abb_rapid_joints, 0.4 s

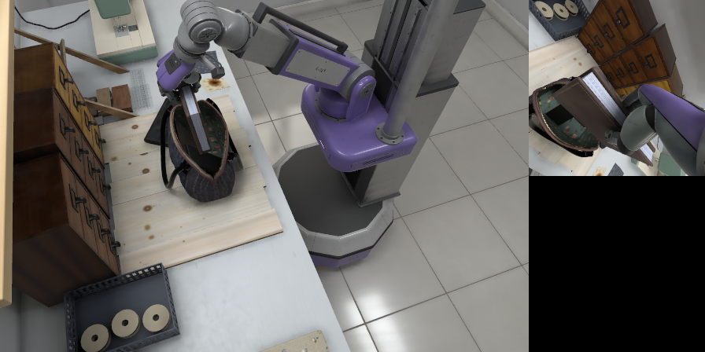R joints -16 130 97 -21 -110 -3, 533 80 334, -25 -31 -92, 96 1 -27, 28, tips 14 27 121, 21 71 123, 3 70 124, -13 68 120, -27 67 108. Torso joints 436. Camera 575 785 1016, -17 -52 -84, -95 32 0
MoveAbsJ [-16.4,129.5,96.9,-21.1,-109.8,-3.4], vmax, fine, tool0;
g_MoveTo 28.1;
Set_thumb [14.5,27.2,121.4];
Set_index [21.3,70.7,122.9];
Set_middle [3.4,69.8,123.6];
Set_ring [-12.6,68.0,119.5];
Set_little [-27.0,66.6,107.6];
Set_torso [435.7];

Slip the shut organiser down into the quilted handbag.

MoveAbsJ [-15.8,124.8,75.0,-19.8,-107.8,-1.3], vmax, fine, tool0;
g_MoveTo 12.9;
Set_thumb [16.8,68.2,99.4];
Set_index [20.0,45.3,114.9];
Set_middle [4.2,52.6,116.7];
Set_ring [-11.5,60.2,117.5];
Set_little [-27.0,66.4,107.6];
